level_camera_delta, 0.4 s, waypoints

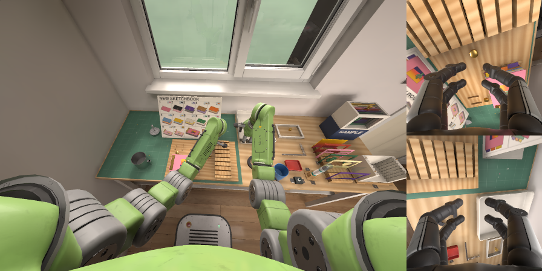R 237 646 458, -3 97 26, 5 -25 97, 39, tips 19 -28 147, 18 28 147, -18 28 147, -18 -28 147. L 27 736 407, -13 99 5, -38 0 -93, 29, tips 18 23 146, 18 -23 147, -18 -23 146, -18 23 146. Base. Head 2 55. Camera 834, 0 82 58, 100 0 0

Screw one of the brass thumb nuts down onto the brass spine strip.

R500500500t500500500i500500500m500499500r500501500 L499561500501492500499t500500500i500500500m500500500r500500500 B500500500
